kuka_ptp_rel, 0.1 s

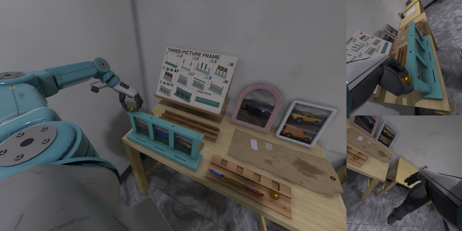R joints 65 90 -48 139 69 -73 53, 396 -334 283, 0 0 -100, 100 0 0, 96, tips 15 -12 123, 21 106 124, 4 106 125. L joints 99 104 -101 76 127 -69 -74, 315 625 192, -1 1 -100, -80 59 1, 33, tips 15 -23 124, 22 -71 126, 4 -70 125. Torso joints 316. Base. Head 51 39. Camera 119 66 603, 49 60 -63, 77 -64 0

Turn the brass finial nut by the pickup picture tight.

R: PTP_REL {A1 -0.64, A2 -0.18, A3 -0.61, A4 -0.05, A5 -0.98, A6 0.51, A7 0.30}
L: PTP_REL {A1 0.86, A2 2.41, A3 -1.43, A4 5.04, A5 -7.16, A6 6.18, A7 13.42}
L: GRIP(32.8)
SET_torso({t1 4.4})
